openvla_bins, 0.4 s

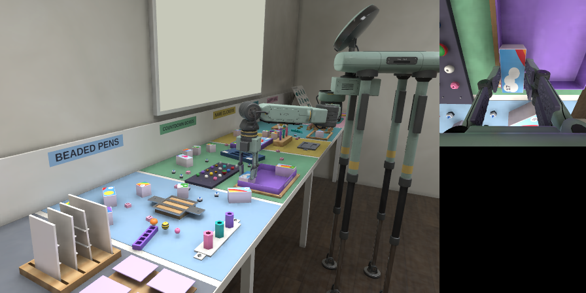R 110 104 1181, -1 97 26, 88 13 -46, 38. Base. Camera 460, 1 -97 -26

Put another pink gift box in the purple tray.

128 128 128 128 129 129 114 128 128 128
